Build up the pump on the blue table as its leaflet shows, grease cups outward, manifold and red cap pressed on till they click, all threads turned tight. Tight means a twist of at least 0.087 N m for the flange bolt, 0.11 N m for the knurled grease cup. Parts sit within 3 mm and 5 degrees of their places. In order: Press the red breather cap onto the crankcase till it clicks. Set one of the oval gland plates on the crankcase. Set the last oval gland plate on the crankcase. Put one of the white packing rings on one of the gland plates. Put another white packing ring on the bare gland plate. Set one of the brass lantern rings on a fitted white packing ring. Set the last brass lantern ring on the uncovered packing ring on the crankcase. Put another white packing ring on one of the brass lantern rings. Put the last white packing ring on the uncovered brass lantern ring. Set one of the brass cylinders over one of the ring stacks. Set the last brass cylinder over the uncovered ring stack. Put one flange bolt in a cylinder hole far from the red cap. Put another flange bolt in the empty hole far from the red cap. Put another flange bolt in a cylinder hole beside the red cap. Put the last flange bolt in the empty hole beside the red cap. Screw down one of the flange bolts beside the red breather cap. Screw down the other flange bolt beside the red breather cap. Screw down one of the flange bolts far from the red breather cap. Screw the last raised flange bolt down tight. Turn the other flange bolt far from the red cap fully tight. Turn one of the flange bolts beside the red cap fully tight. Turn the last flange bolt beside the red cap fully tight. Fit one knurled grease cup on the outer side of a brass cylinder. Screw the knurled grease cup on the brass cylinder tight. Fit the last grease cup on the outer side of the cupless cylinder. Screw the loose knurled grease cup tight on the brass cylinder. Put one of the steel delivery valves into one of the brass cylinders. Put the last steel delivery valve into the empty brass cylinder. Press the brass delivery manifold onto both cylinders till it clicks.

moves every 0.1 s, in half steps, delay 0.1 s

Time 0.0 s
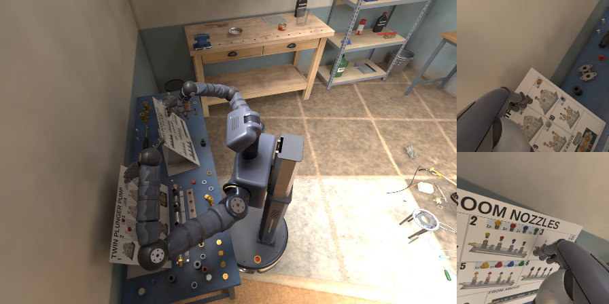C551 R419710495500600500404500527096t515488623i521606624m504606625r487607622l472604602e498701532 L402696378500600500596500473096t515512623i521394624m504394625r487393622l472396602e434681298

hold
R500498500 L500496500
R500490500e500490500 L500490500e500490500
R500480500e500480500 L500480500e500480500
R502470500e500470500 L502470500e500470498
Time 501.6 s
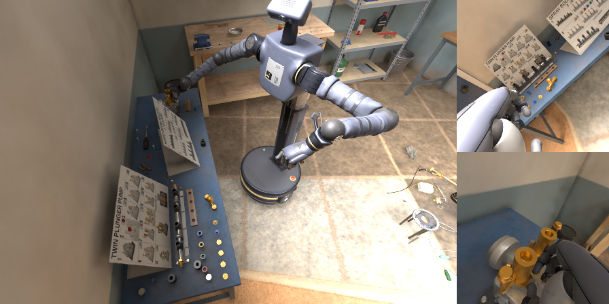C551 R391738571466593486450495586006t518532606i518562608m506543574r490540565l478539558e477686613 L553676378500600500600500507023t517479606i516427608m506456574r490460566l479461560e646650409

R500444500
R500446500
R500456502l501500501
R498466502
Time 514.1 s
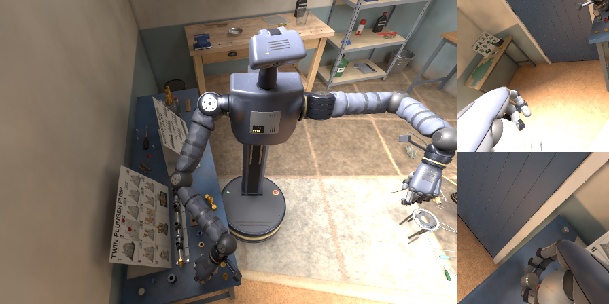C551 R468750296500600500415500448018t515531624i524564625m506565624r490542556l478541551e439690374 L645676341500600500550500587023t517479606i516427608m506456574r490460566l479461560e671650436

R450424533500468498500e406458540
R439410539500462500500e396444550
R435404542500460500500e400440559
R436402544500460500500e406436568
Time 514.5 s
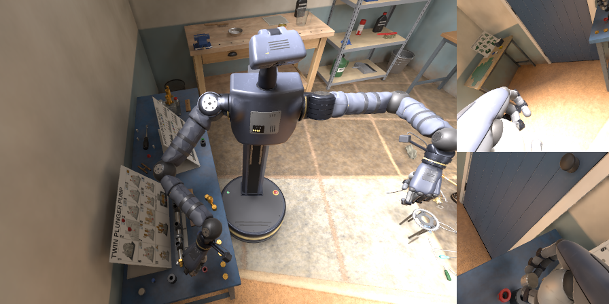C551 R457734303499600499429499429018t515531624i524564625m506565624r490542556l478541551e419679384 L645676342500600500550500587023t517479606i516427608m506456574r490460566l479461560e671650436

R435400542502458500500
R433400542502458500500
R433400542500458500500
R435404542500460500500
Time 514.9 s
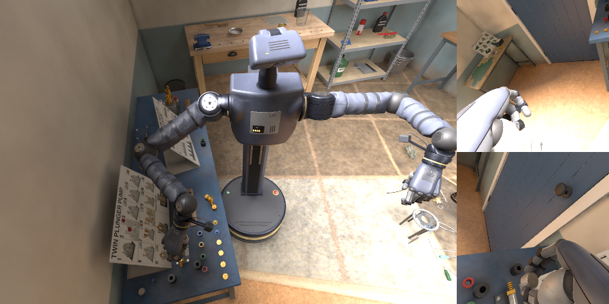C551 R443712312499600500454499411018t515531624i524564625m506565624r490542556l478541551e403665401 L645676342500600500550500587023t517479606i516427608m506456574r490460566l479461560e671650436

R441408539500462500500
R448418535502466498500
R453428530502470498500
R460442525500476500500
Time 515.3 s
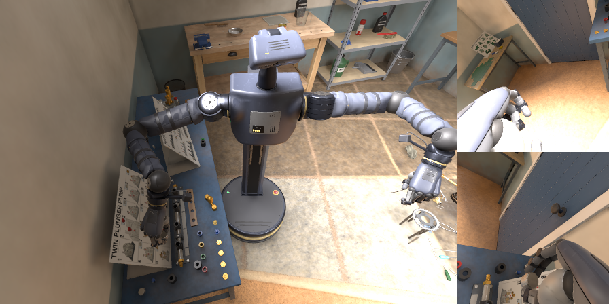C551 R431694320500600499479499402018t515531624i524564625m506565624r490542556l478541551e396654416 L645676342500600500550500587023t517479606i516427608m506456574r490460566l479461560e671650436

R469454519500480500500
R478466513500486500500
R484476510500490500500
R491488506
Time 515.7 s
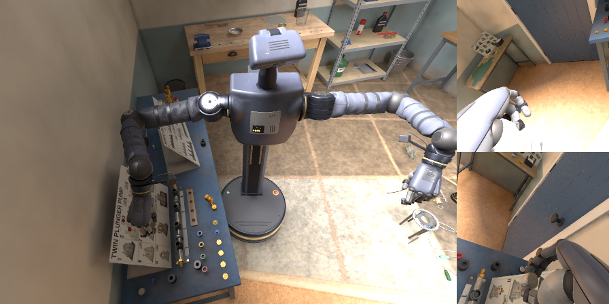C551 R425685324500600499492499400018t515531624i524564625m506565624r490542556l478541551e394650422 L645676342500600500550500587023t517479606i516427608m506456574r490460566l479461560e671650436

hold
hold
hold
B495500494
B485500483
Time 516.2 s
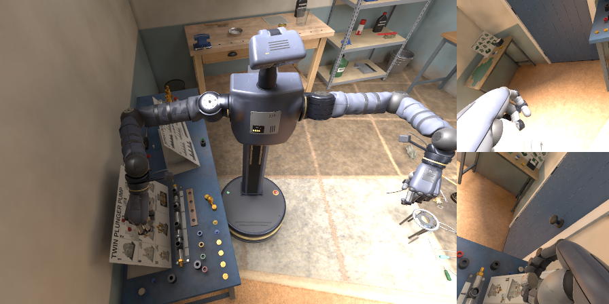C551 R424684325500600499494499400018t515531624i524564625m506565624r490542556l478541551e394650423 L645676342500600500550500586023t517479606i516427608m506456574r490460566l479461560e671650436

B474501470
R496496511 L496494509 B465501459
B456502450
R499498506 L499498504 B448503441
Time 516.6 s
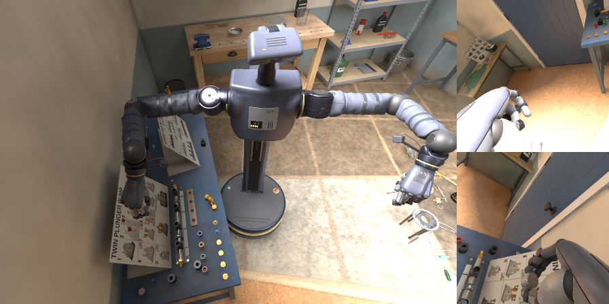C551 R413684348500600500484500401018t515531624i524564625m506565624r490542556l478541551e393650454 L634676342500600500559500581023t517479606i516427608m506456574r490460566l479461560e670650434

R501498504 B442503433
L500500502 B437504428
B434504423
B433505421
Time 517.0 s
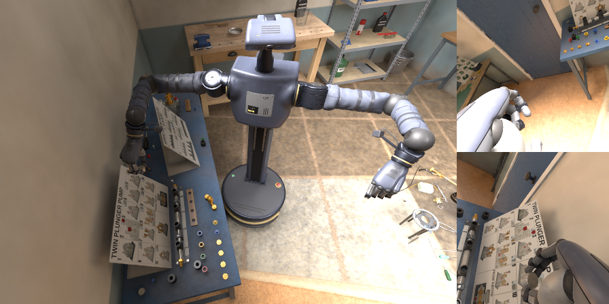C551 R398684400500600500464500407018t515531624i524564625m506565624r490542556l478541551e401650510 L613676349500600500574500567023t517479606i516427608m506456574r490460566l479461560e667650431

R501498504 B433505422
B435505425
R504498497 B440504431
B445504437
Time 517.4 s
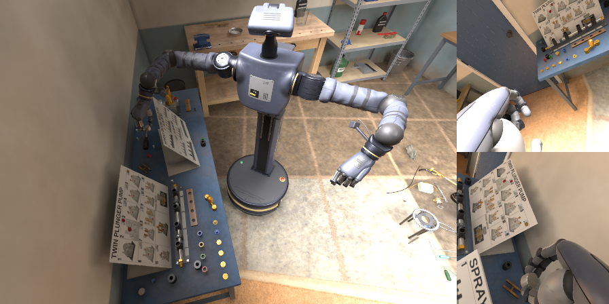C551 R394684461499600499443499418018t515531624i524564625m506565624r490542556l478541551e422650565 L592676362500600500587500549023t517479606i516427608m506456574r490460566l479461560e663650429

R501500494 B452503445
L501502496 B461502455
R499502494 B470502467
B480501477
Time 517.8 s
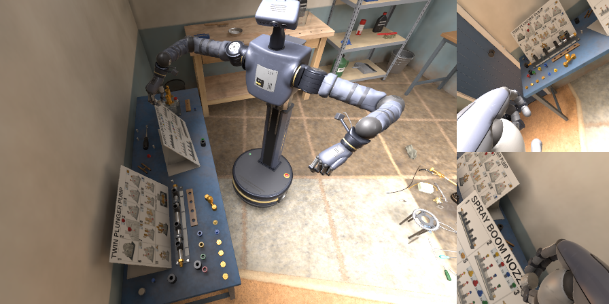C551 R400684501499600499431499427018t515531624i524564625m506565624r490542556l478541551e441650597 L580676373500600500594500535023t517479606i516427608m506456574r490460566l479461560e660650428

R498502492 L499504494 B491501490
R498502492 L501504494
hold
hold
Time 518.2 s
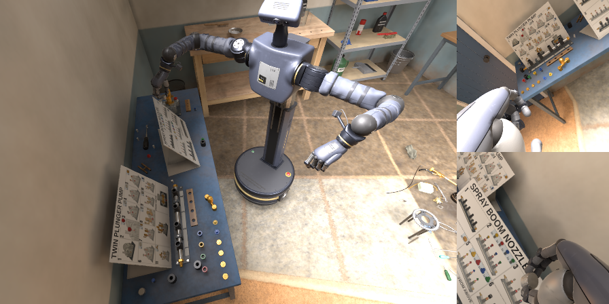C551 R402684507499600500430499429018t515531624i524564625m506565624r490542556l478541551e443650600 L579676375500600500595500532023t517479606i516427608m506456574r490460566l479461560e661650429

hold
hold
hold
hold
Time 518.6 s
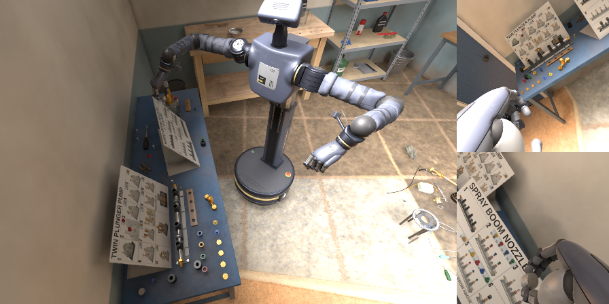C551 R402684508499600500429499429018t515531624i524564625m506565624r490542556l478541551e443650600 L578676375500600500595500532023t517479606i516427608m506456574r490460566l479461560e660650428

L500500498
hold
hold
R496510519500490500500 B500500500
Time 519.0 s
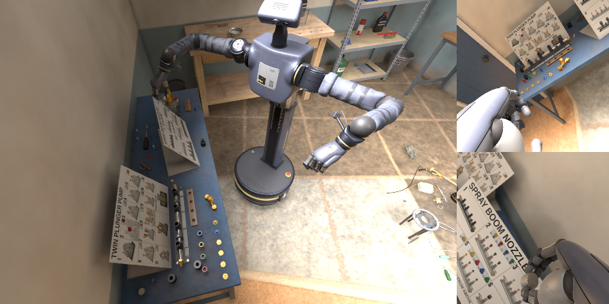C551 R401684507499600500429499429018t515531624i524564625m506565624r490542556l478541551e443650601 L578676375500600500595500532023t517479606i516427608m506456574r490460566l479461560e660650428

R490524541500478500500
R484540571500464500500
R478552590500452500500
R474556601498448500500
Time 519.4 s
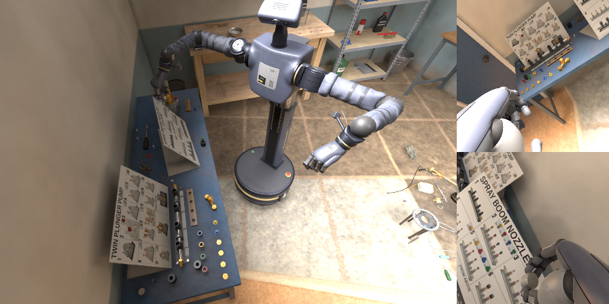C551 R399690518499600500445500417018t515531624i524564625m506565624r490542556l478541551e451644610 L578676375500600500595500532023t517479606i516427608m506456574r490460566l479461560e660650428

R474556601498446500500
R472558602500444500500
R472560602500442500500
R475558595498446500500
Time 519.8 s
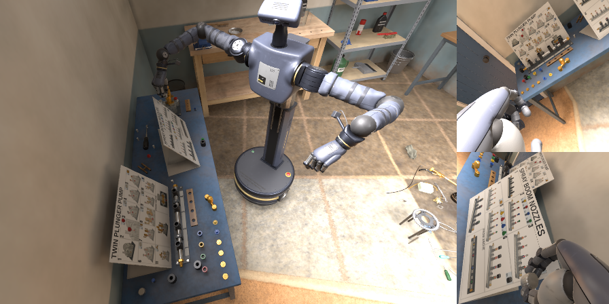C551 R393703540500600500481499402018t515531624i524564625m506565624r490542556l478541551e455642614 L578676375500600500595500532023t517479606i516427608m506456574r490460566l479461560e660650428

R479554586498452502500
R484546571500460502500
R487540556502468500500
R491534535502478500500
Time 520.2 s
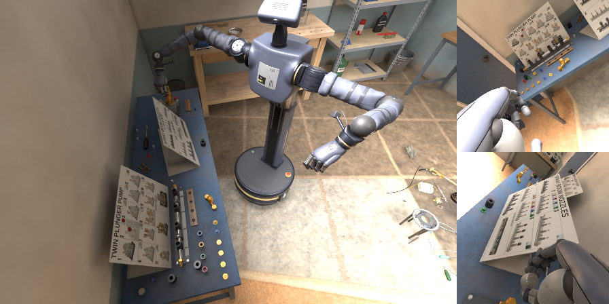C551 R389713557499600498513498401018t515531624i524564625m506565624r490542556l478541551e451645611 L578676375500600500595500532023t517479606i516427608m506456574r490460566l479461560e660650428

R495528517
R499518506
R502508502500498500500
hold
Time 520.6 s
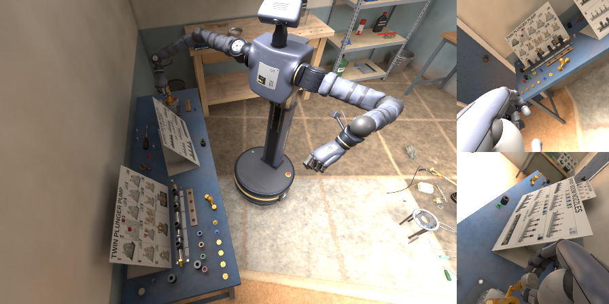C551 R388719561500600499520499402018t515531624i524564625m506565624r490542556l478541551e450647609 L578676375500600500595500532023t517479606i516427608m506456574r490460566l479461560e660650428

hold
R497482496
R491468494500494500500
R476464481500482502500
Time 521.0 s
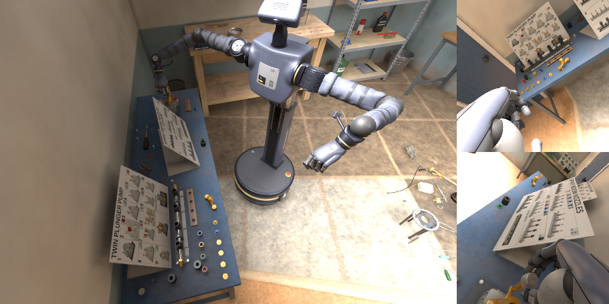C551 R388716560500600498522499402018t515531624i524564625m506565624r490542556l478541551e450647609 L578676375500600500595500532023t517479606i516427608m506456574r490460566l479461560e660650428

R463470469500470500500
R460478465500468500500
R465486468502472500500
R475490477502480500500
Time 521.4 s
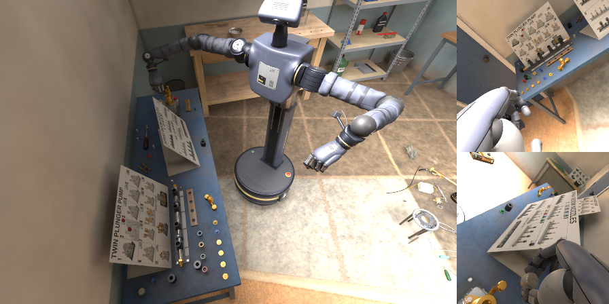C551 R381711554500600498540498409018t515531624i524564625m506565624r490542556l478541551e441655596 L578676375500600500595500532023t517479606i516427608m506456574r490460566l479461560e660650428

R485492485500486500500
R495494495500492500500
R498498498
hold
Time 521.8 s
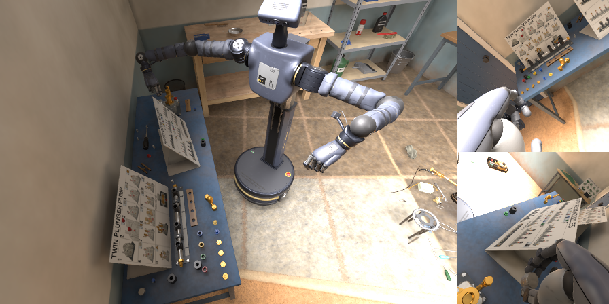C551 R378709552500600498549498413018t515531624i524564625m506565624r490542556l478541551e438656589 L578676375500600500595500532023t517479606i516427608m506456574r490460566l479461560e660650428

hold
hold
hold
hold
Re502510500
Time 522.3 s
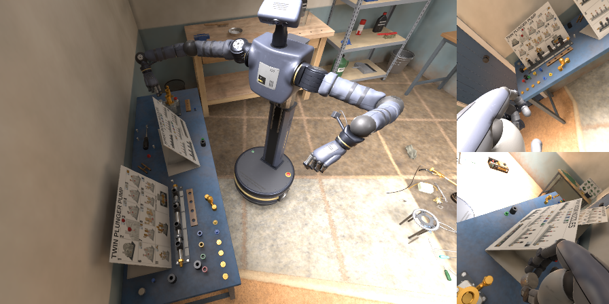C551 R378709552500600498549499413018t515531624i524564625m506565624r490542556l478541551e438656589 L578676375500600500595500532023t517479606i516427608m506456574r490460566l479461560e660650428

hold
Re502514498
hold
hold
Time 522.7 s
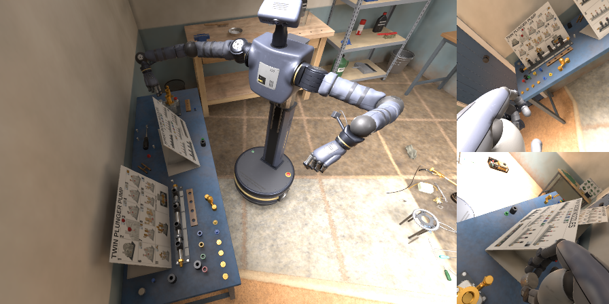C551 R378709552500600498549498413018t515531624i524564625m506565624r490542556l478541551e438659589 L578676375500600500595500532023t517479606i516427608m506456574r490460566l479461560e660650428

hold
R512506510500510502500
R524512519500520502500
R535516532500528500500
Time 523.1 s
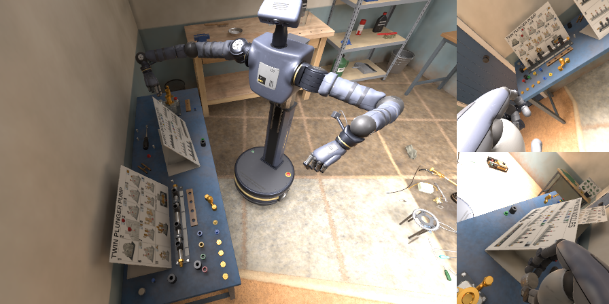C551 R379711553499600499544499410018t515531624i524564625m506565624r490542556l478541551e441657596 L578676374500600500595500532023t517479606i516427608m506456574r490460566l479461560e660650428

R542520536498532500500
R539524533498530500500
R529524523500524500500t501516494i498492498r500501500l500501499
R515524511500514500500
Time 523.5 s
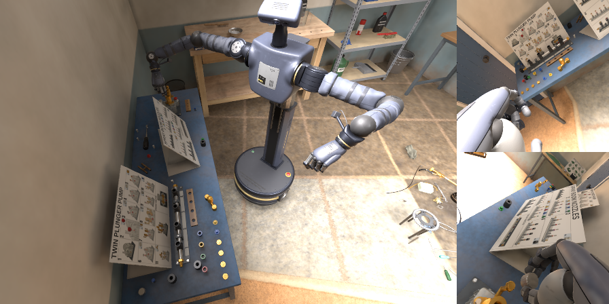C551 R387715559499600499525499403018t515531624i524564625m506565624r490542556l478541551e449647609 L578676375500600500595500532023t517479606i516427608m506456574r490460566l479461560e660650428

R505522503
R500514500
hold
hold
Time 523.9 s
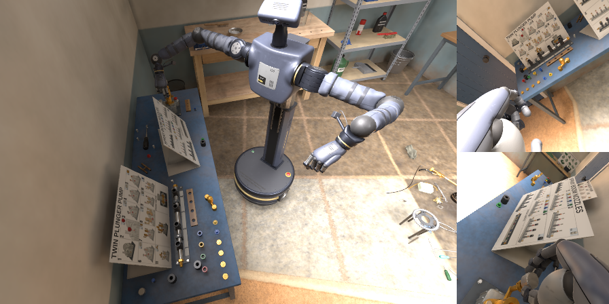C551 R388719560499600499521499402018t515532624i523564625m506565624r490543556l478542551e450646609 L578676375500600500595500532023t517479606i516427608m506456574r490460566l479461560e660650428

hold
R500502500
R498506502500500498500
R498510502
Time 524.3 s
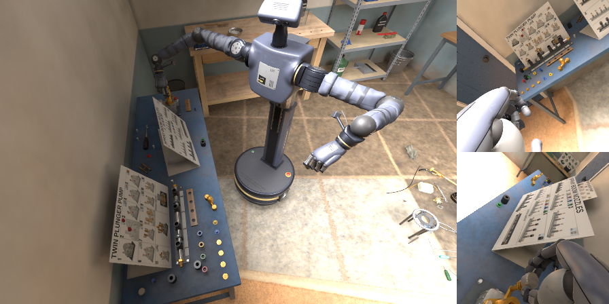C551 R388719560499600499521499402018t515532624i523564625m506565624r490543556l478542551e450647609 L578676375500600500595500532023t517479606i516427608m506456574r490460566l479461560e660650428

R498510502
R500508502
R502508500
R502508500
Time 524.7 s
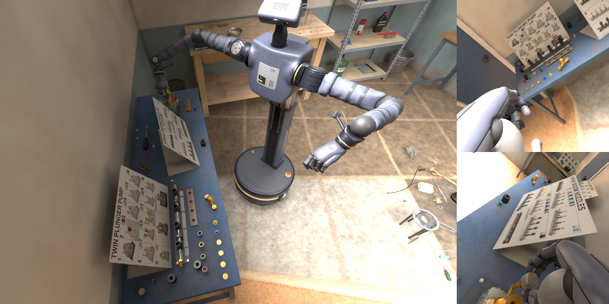C551 R388721561500600499521499402018t515532624i523564625m506565624r490543556l478542551e449648608 L578676375500600500595500532023t517479606i516427608m506456574r490460566l479461560e660650428

R500508500
hold
R500504500
hold
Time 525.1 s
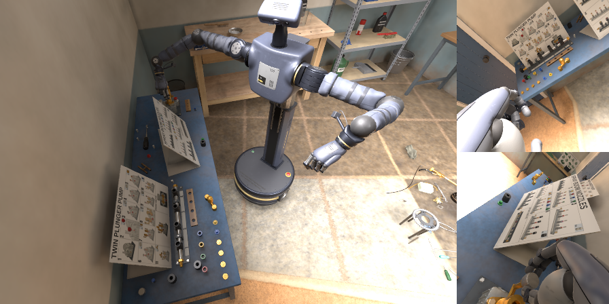C551 R388722560500600499521499402018t515532624i523564625m506565625r490543556l478542551e449648608 L578676375500600500595500532023t517479606i516427608m506456574r490460566l479461560e660650428

hold
R502500500500522500500t501518494i499491497m500491497
R502500500500546500500m500490496
R502500502500568500500t502519494
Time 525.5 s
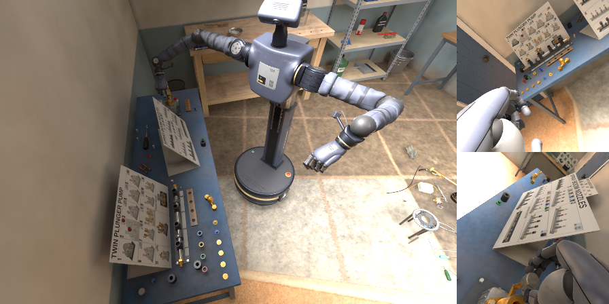C551 R388722560499600499510499401018t514531624i523563625m506565624r490543556l478542551e451644611 L578676375500600500595500532023t517479606i516427608m506456574r490460566l479461560e660650428

R500500502500580500500
R500500502500572500500
R500500502500554502500
R500500502500528502500
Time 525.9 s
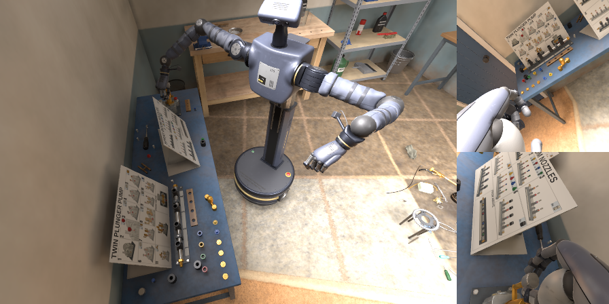C551 R388722560499600499460499408018t514532624i524563625m507566624r490543556l478542551e456633614 L578676375500600500595500532023t517479606i516427608m506456574r490460566l479461560e660650428

R500500502500510500500
hold
hold
Rt502514495i499493498m499492497
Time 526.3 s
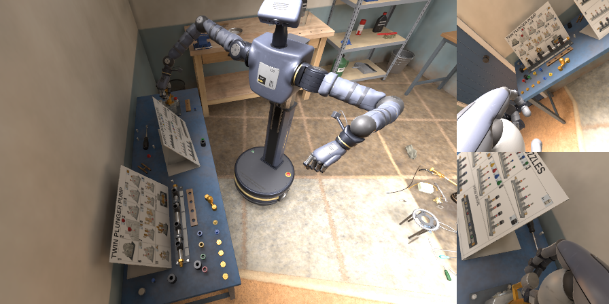C551 R388722560499600499453499412018t514532624i524564625m507566624r490543556l478542551e456632614 L578676375500600500595500532023t517479606i516427608m506456574r490460566l479461560e660650428

Rt501505498i500498499m500497499
Rt500499500i500501500m500501500
Rt500498500i500502500m500502500
Rt500497500i500503500m500503500
Rt500497500i500503500m500503500
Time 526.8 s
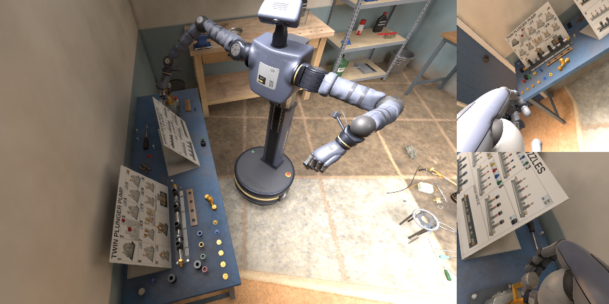C551 R388722560499600499453499412022t515530624i524566625m506568625r490543556l478542551e457632614 L578676375500600500595500532023t517479606i516427608m506456574r490460566l479461560e660650428

Rt500497500
hold
Rt500497500m500499500r500500503l500499501
R500500498t500497501i499501500r500499504l501498505
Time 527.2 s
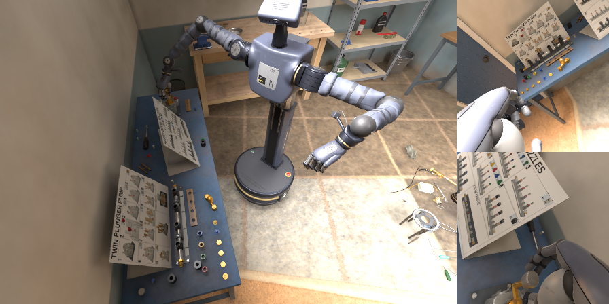C551 R388722561499600499453499412028t514527624i524569625m506570625r490543557l478542551e457632614 L578676375500600500595500532023t517479606i516427608m506456574r490460566l479461560e660650428

R500502498502500498500r500496505l500498504
Rr500498505l501498506
R498502498500500498500t501499500r500500504
Rr500501503l501500504
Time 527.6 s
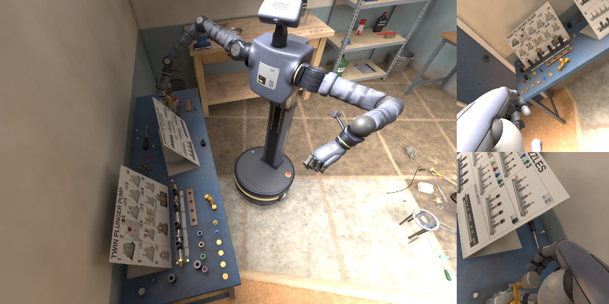C551 R388723560500600500453500412030t514524624i523569625m506569625r490540563l478539557e456632614 L578676375500600500595500532023t517479606i516427608m506456574r490460566l479461560e660650428

R500498500r500500502
Rr500500502
hold
R500500500500496500500r500500501
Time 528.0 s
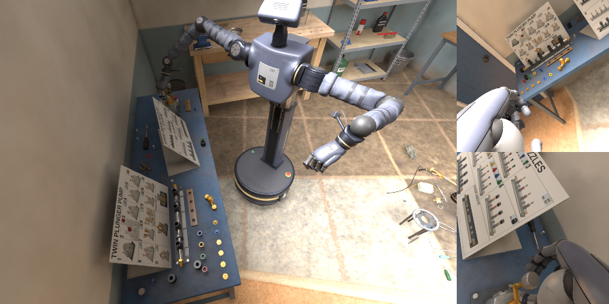C551 R388723560500600500453500412031t515524624i523569625m506569625r490541566l479539559e456632614 L578676375500600500595500532023t517479606i516427608m506456574r490460566l479461560e660650428

R500500500500478500500
R500500500500454500500
R498502500500430500500
R498502500500414500500
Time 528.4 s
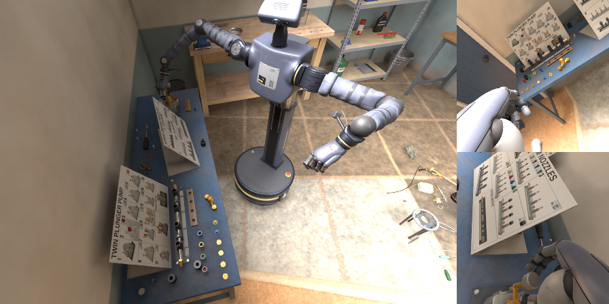C551 R388723560500600500482500402031t515524624i523570625m506569625r490541566l479539559e453639613 L578676375500600500595500532023t517479606i516427608m506456574r490460566l479461560e660650428

R498500498500408500500
R500500500500406500500
R500502500502406500500
R500502500502406500500
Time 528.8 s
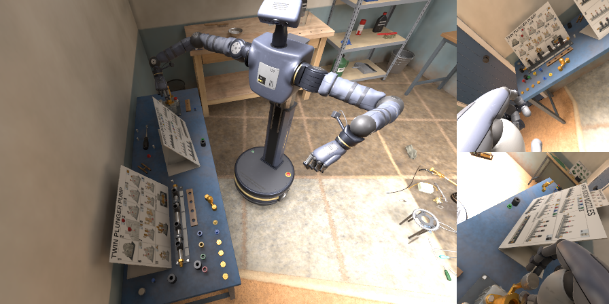C551 R388723560499600499548500413031t515524624i523570625m506569625r490541566l479539559e445656602 L578676375500600500595500532023t517479606i516427608m506456574r490460566l479461560e660650428

R500500498502406500500
R500500498502410500500
R500500498502432500500
R500498500502458500500
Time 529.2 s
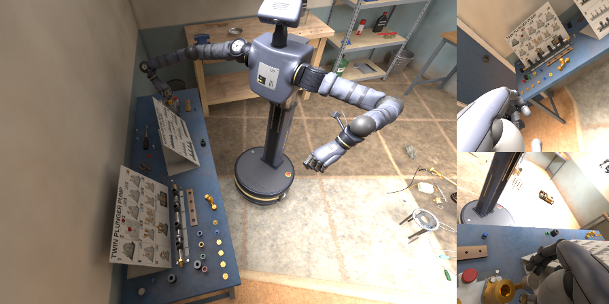C551 R388723560500600498590499457031t515524624i523570625m506569625r490541566l479539559e438664586 L578676375500600500595500532023t517479606i516427608m506456574r490460566l479461560e660650428

R500498502502480500500
hold
hold
hold
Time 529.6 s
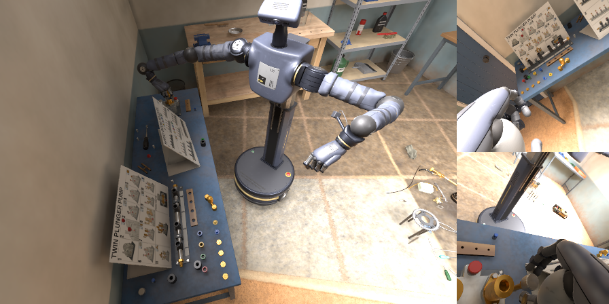C551 R388723560500600499594499465031t515524624i523570625m506569625r490541566l479539559e437664584 L578676375500600500595500532023t517479606i516427608m506456574r490460566l479461560e660650428

Rt500504500i500497500m500497500
Rt500512500i500489500m500489500
Rt500505499i500498500m500499500
Rt500499500i500499500m500499500
Rt500505499i500498499m500497499
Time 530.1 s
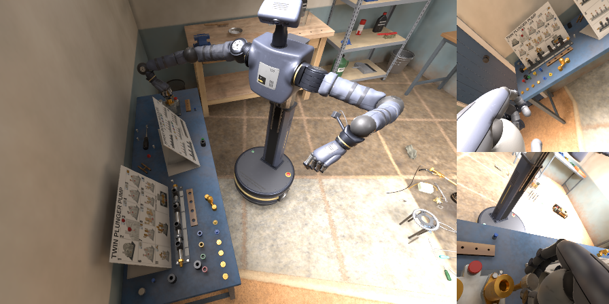C551 R388723560500600499594499465022t515528625i523564625m506565625r490541566l479539559e437664584 L578676375500600500595500532023t517479606i516427608m506456574r490460566l479461560e660650428

Rt501513497i499492498m500492498r500500498l500500498
Rt502521494i499489497m499489497r500500497
Rt502522493i499490497m499489496l501500497
Rr500500497
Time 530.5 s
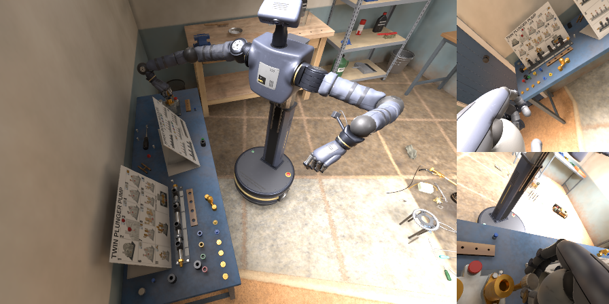C551 R388723560500600499594499465018t515530624i524562625m506563625r490541564l479540558e437664584 L578676375500600500595500532023t517479606i516427608m506456574r490460566l479461560e660650428

Rr500500497l501501498
R500500500500504500500l500500498
R500500500502520500500r500500497l500500498
R502500500500542500500
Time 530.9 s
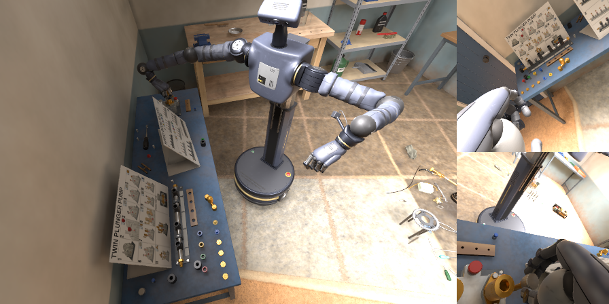C551 R388723560501600500593499462017t515530624i524561625m506563625r490540561l479540555e437664585 L578676375500600500595500532023t517479606i516427608m506456574r490460566l479461560e660650428

R502502502500564502500r500501497l500501498
R500500502500578500500
R500500502500584500500e537458578
R500500502500586500500r500501498l500501498
